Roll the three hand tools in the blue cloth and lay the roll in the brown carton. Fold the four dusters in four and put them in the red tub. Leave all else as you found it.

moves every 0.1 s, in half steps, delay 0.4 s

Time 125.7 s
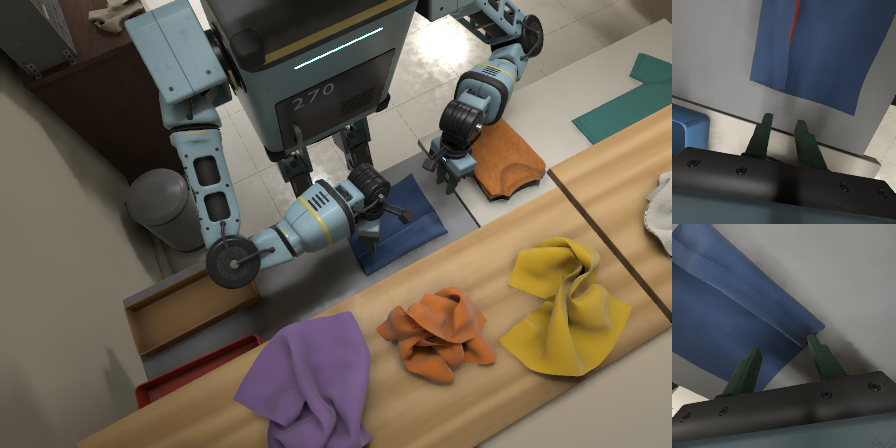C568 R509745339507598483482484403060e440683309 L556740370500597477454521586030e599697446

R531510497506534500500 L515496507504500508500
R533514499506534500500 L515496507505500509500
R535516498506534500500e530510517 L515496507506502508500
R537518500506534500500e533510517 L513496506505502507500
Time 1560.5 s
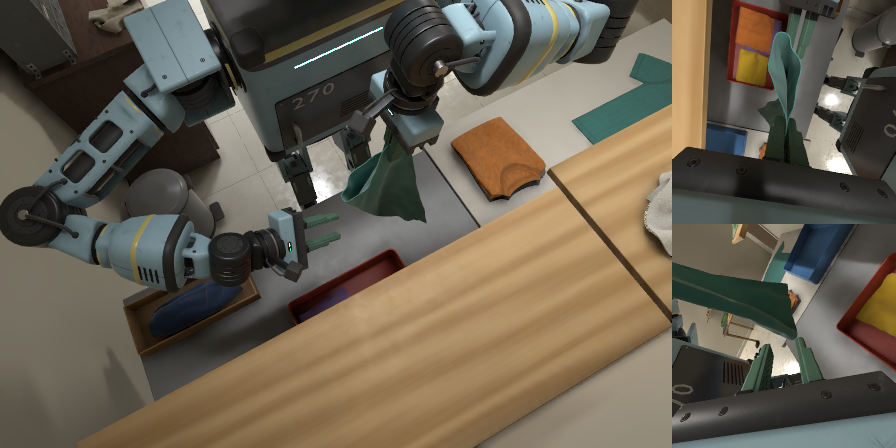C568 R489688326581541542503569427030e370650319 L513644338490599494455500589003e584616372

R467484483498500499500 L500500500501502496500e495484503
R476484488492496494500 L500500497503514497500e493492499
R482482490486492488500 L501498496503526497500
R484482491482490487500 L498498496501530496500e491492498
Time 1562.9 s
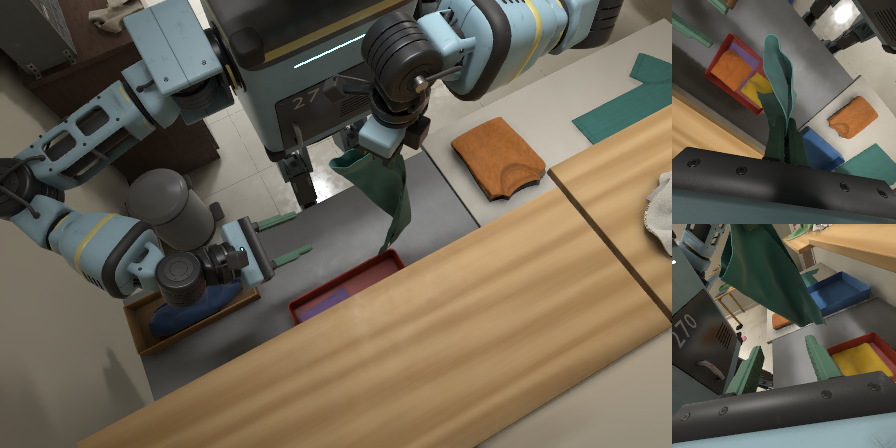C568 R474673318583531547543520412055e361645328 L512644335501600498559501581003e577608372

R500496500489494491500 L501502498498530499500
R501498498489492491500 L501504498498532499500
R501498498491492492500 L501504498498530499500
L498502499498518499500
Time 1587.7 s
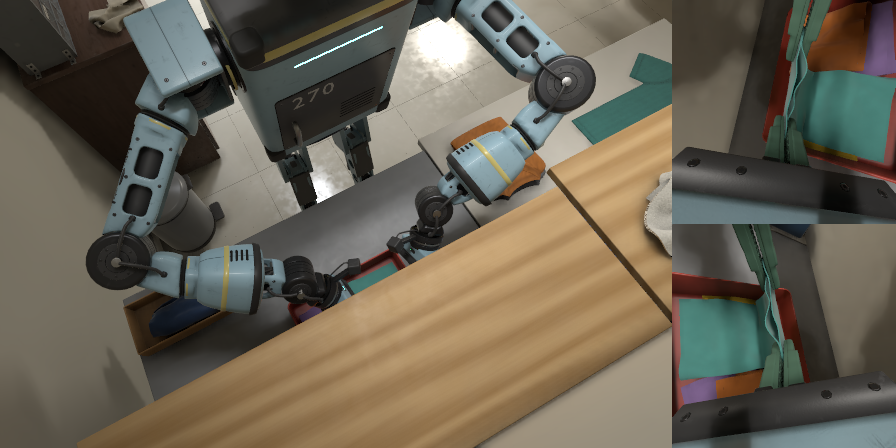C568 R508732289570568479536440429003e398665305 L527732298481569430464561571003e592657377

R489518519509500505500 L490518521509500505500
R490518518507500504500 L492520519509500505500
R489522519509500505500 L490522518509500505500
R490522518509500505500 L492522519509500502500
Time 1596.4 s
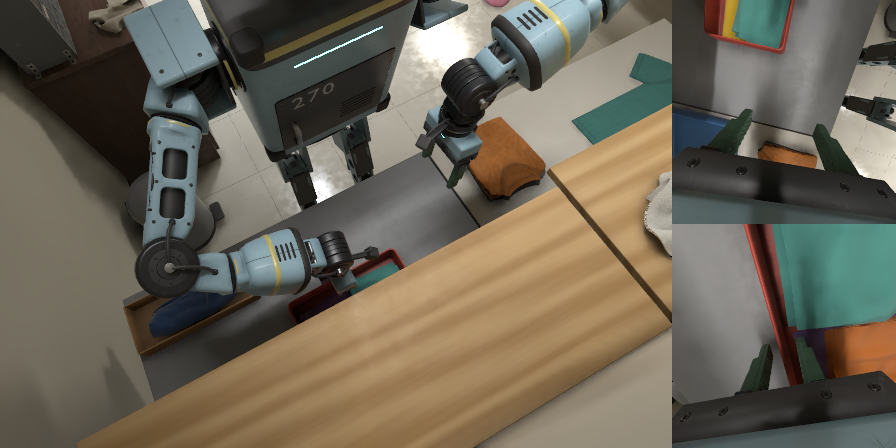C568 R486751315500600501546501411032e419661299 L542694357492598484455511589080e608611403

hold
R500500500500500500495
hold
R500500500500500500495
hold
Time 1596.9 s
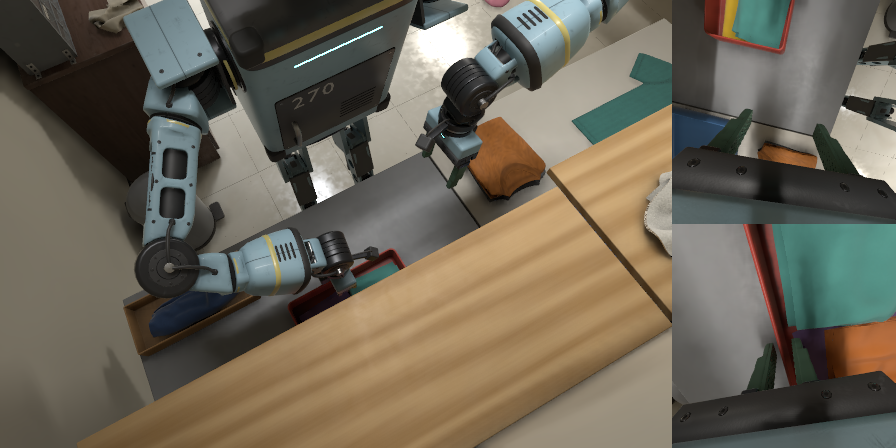C568 R486751315500600501546501411022e419661299 L542694357492598484455511589080e608611403

R500500500500500500497
hold
R500500500500500500497
hold
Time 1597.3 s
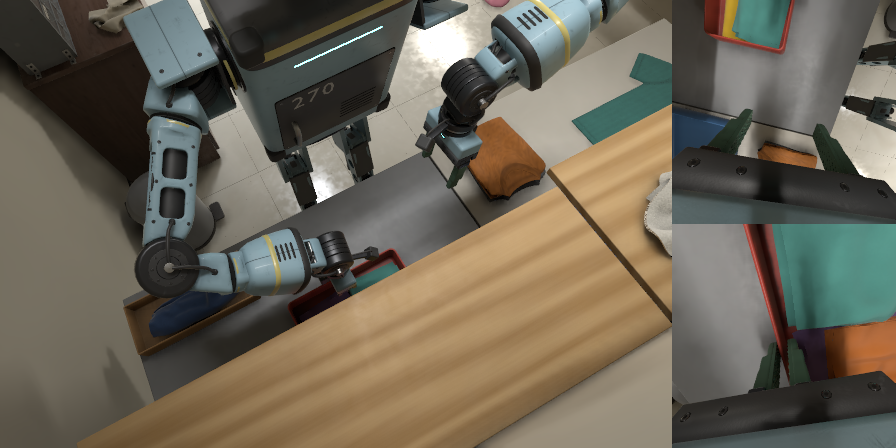C568 R486751315500600501546501411012e419661299 L542694357492598484455511589080e608611403

hold
hold
R479500490500500500497e486490498
R459500481
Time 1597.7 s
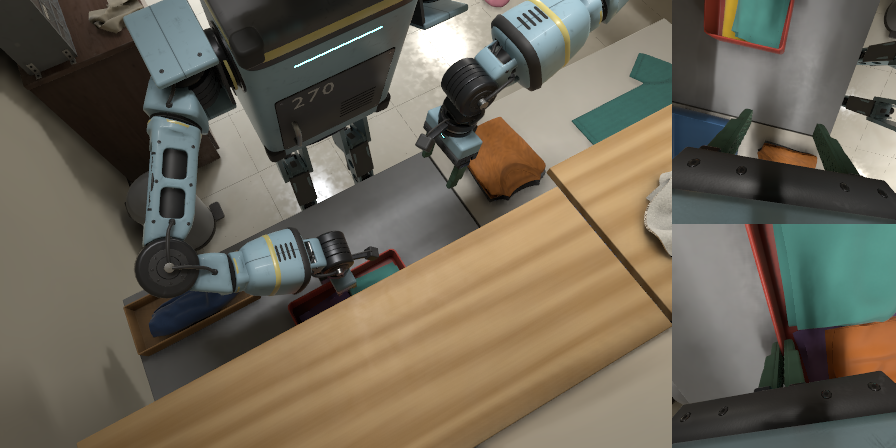C568 R486751315500600501546501411003e419661299 L542694357492598484455511589080e608611403

R450500476
R451500474500500500505
R451500474
R452500476
R452500476
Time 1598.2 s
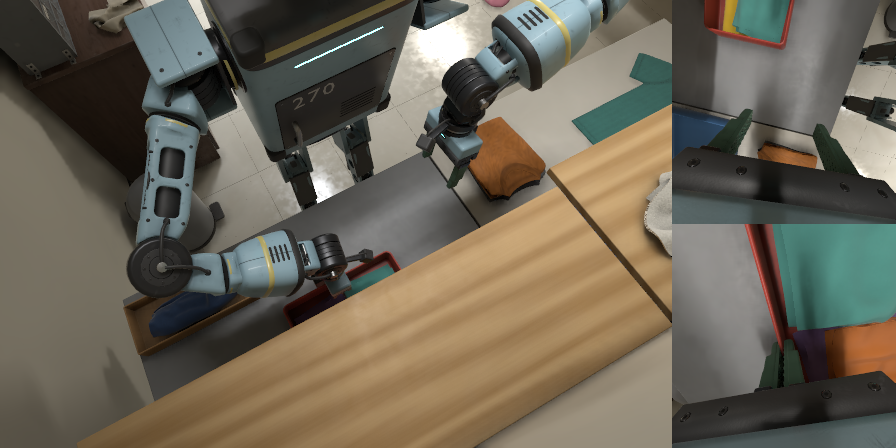C568 R482751313500600501546501411003e415660299 L542694357492598484455511589080e608611403

R452500476
R452500476
R451500477e464484512
R451500477
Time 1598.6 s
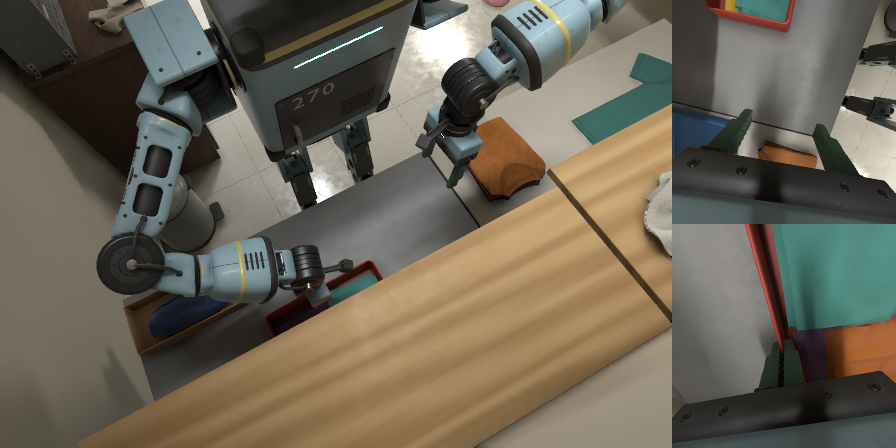C568 R472751308500600501546500411003e404657301 L542694357492598484455511589080e608611403

R452500476
R452500476
R452498476
R452498476
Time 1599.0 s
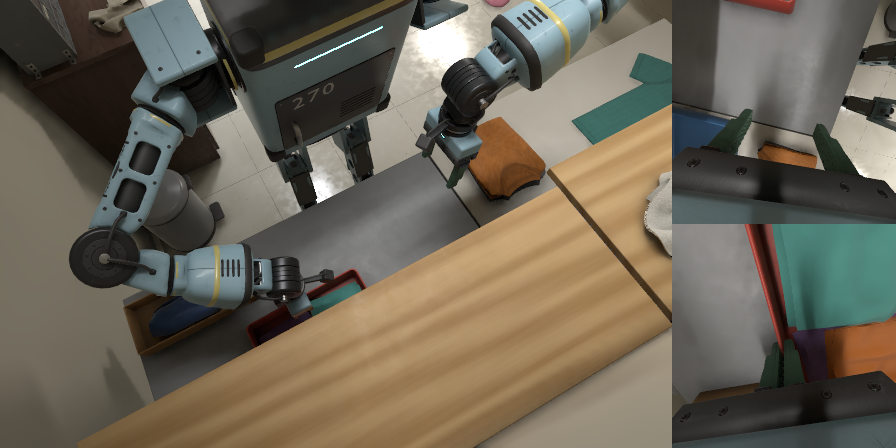C568 R460751302500600501546500411003e395655304 L542694357492598484455511589080e608611403

R451500474
R451500474
R451500477
R452500476
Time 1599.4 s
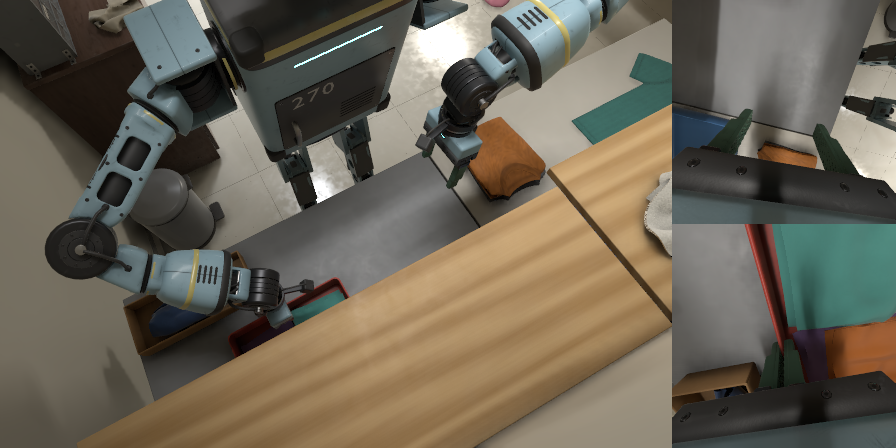C568 R450751297500600501546501411003e387653307 L542694357492598484455511589080e608611403

R452500476
R452500476
R451498474
R452498476e481488513
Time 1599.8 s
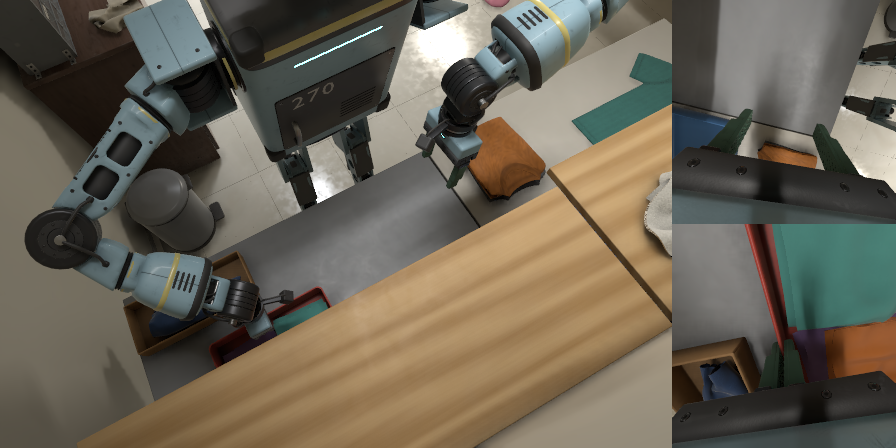C568 R439751292500600501546501411003e379651311 L542694357492598484455511589080e608611403

R452500476
R452500476
R451500477
R451500477
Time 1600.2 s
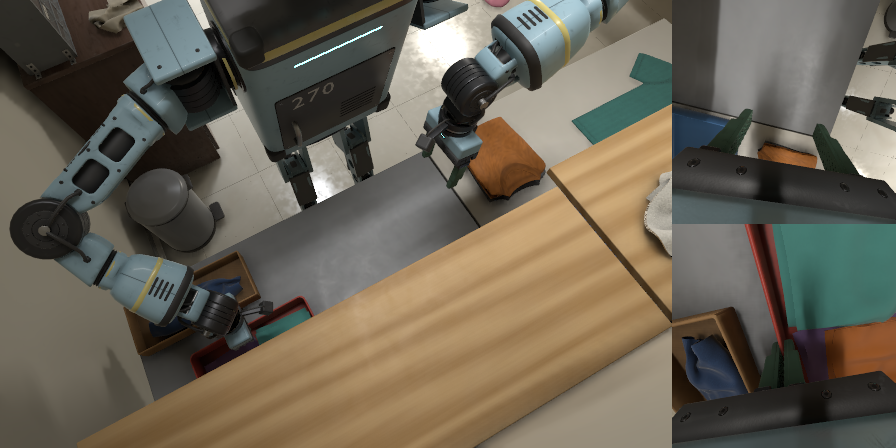C568 R428751286500600501546501411003e374650316 L542694357492598484455511589080e608611403

R452500476
R451498474500502503500
R454498477
R472500487
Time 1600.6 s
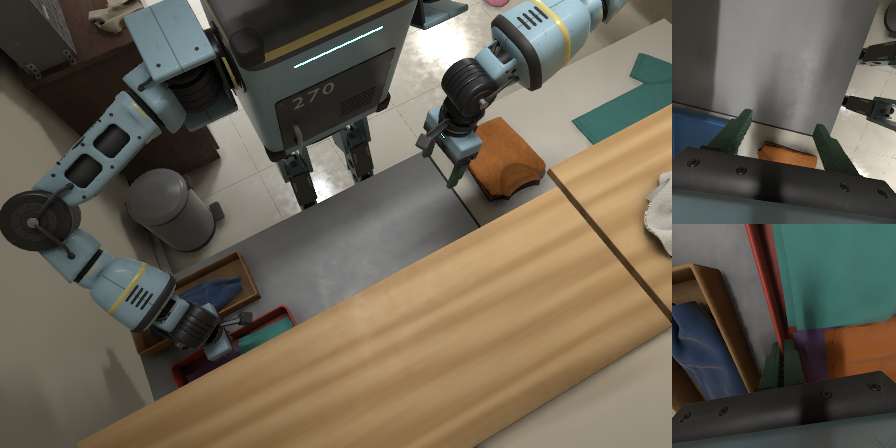C568 R418751281500600501546500411003e370649318 L542694357492598484455511589080e608611403

hold
hold
R500500500
R498500499500500500529
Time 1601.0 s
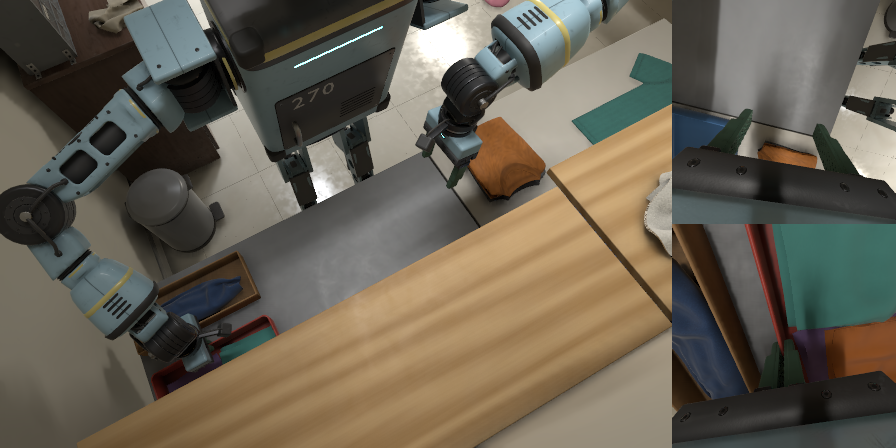C568 R408751276500600501546501411003e367648321 L542694357492598484455511589080e608611403

hold
R500500500500500503500
hold
hold
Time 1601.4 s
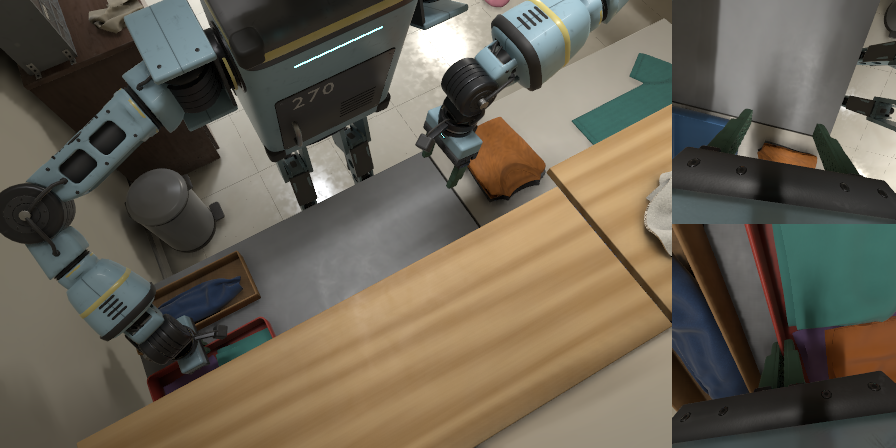C568 R406751275500600501545501411003e367648321 L542694357492598484455511589080e608611403

hold
R500482500
R500466500
R500458500
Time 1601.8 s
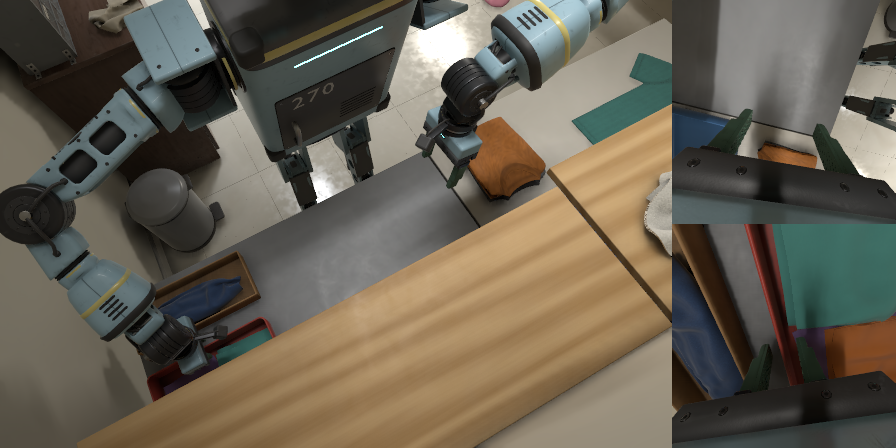C568 R406751275499600501546501411032e367648321 L542694357492598484455511589080e608611403

R500460500
R500460500
R501462498
R500478500
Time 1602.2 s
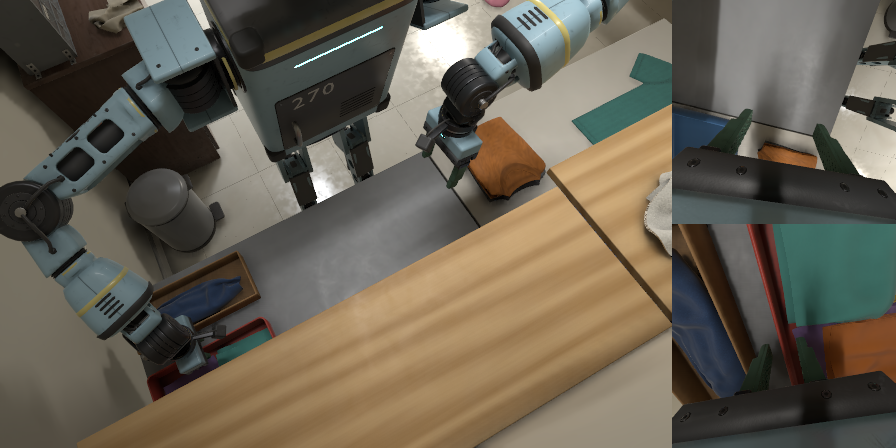C568 R406748275499600501546501411032e366647322 L542694357492598484455511589080e608611403

hold
R501500498
hold
hold
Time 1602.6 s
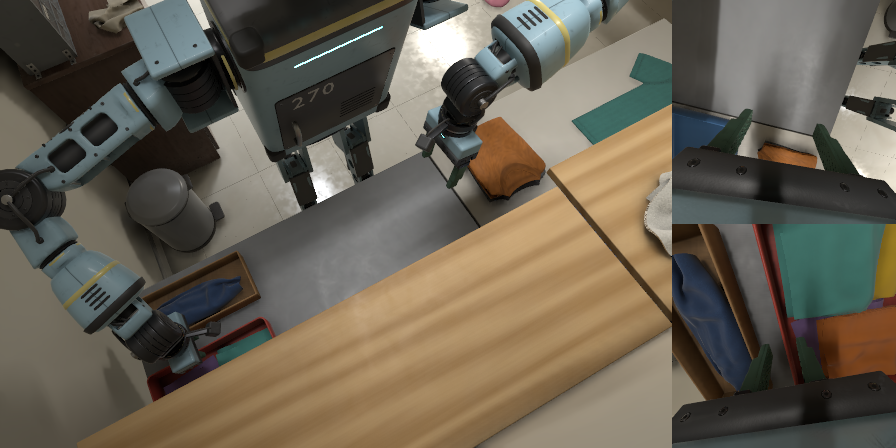C568 R406740275499600501546501411032e363645326 L542694357492598484455511589080e608611403

hold
R511464512500500497540
R523428525500500494540
R528416532500500494540
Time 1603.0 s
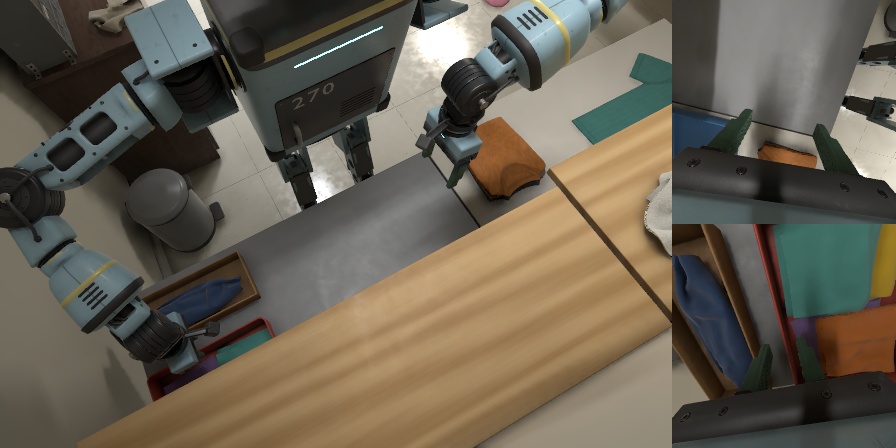C568 R406738275499600501546501411032e363645326 L542694357492598484455511589080e608611403

R531424534500500494540
R535430532500500494527
R539438535501500493500
R544442537501500493500
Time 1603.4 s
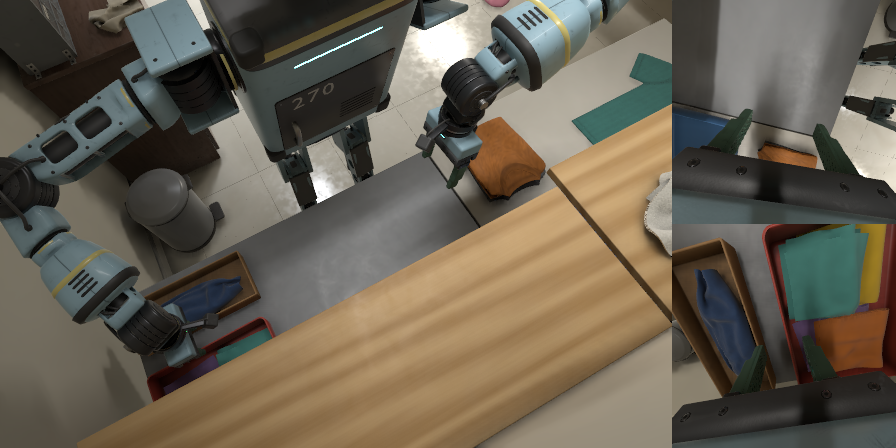C568 R410728278502600500546499411055e360644329 L542694357492598484455511589080e608611403

R549446541502500494500
R552450544502500494500
R558452546502500494500
R561456549501500493500
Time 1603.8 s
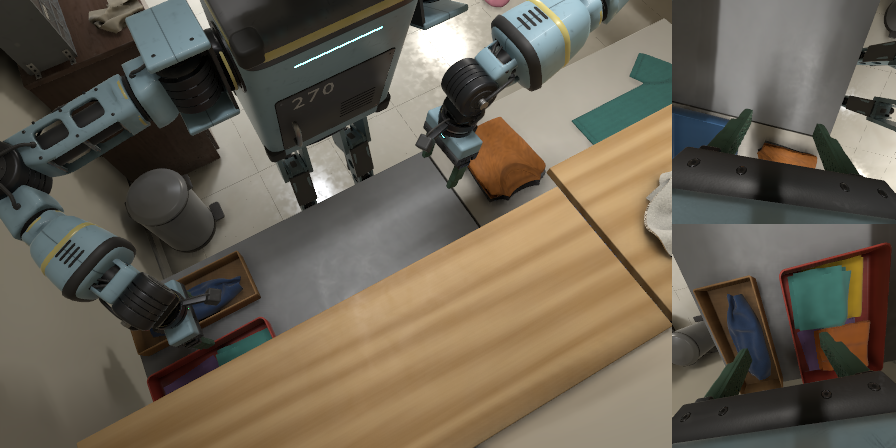C568 R416714285506600500546497411089e356642334 L542694357492598484455511589080e608611403

R565460550
R568464552502500494500
R567470551502498494500e523482467
R543484533501498496500
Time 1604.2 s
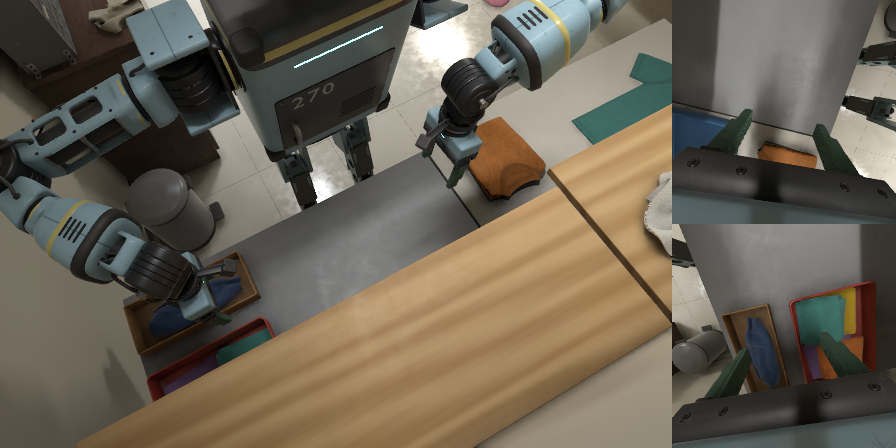C568 R430701296511599500545495411089e356641334 L542694357492598484455511589080e608611403

hold
hold
R498500499
hold
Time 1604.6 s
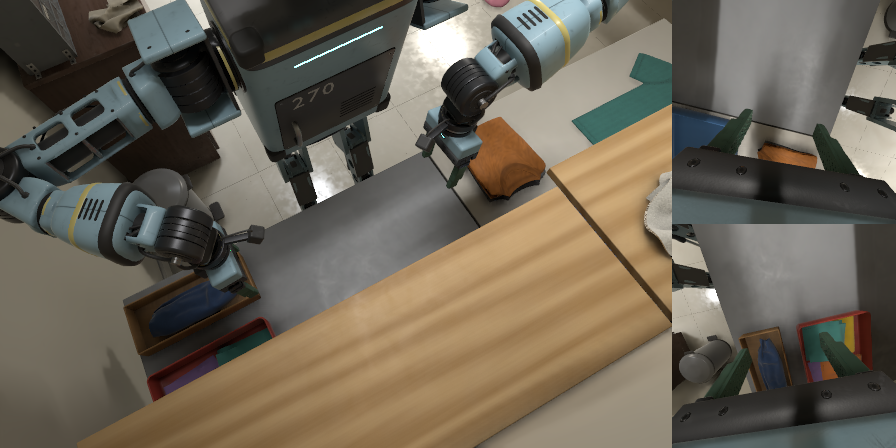C568 R444694307514599501546494411089e360639328 L542694357492598484455511589080e608611403

hold
hold
hold
hold
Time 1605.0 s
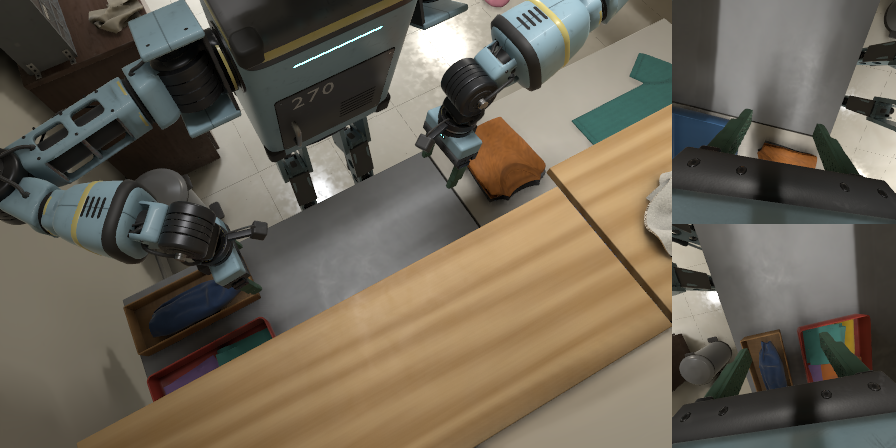C568 R444694307515599501546494411089e361638327 L542694357492598484455511589080e608611403

hold
hold
hold
hold
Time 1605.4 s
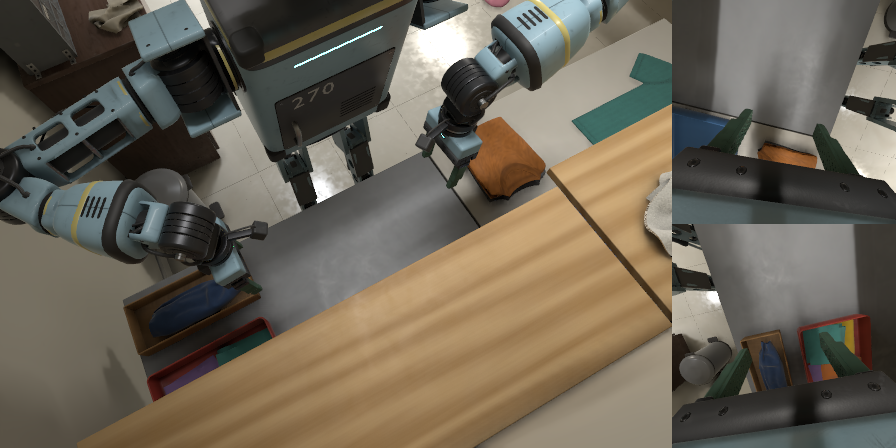C568 R444694307515599501546494411089e361638327 L542694357492598484455511589080e608611403

hold
hold
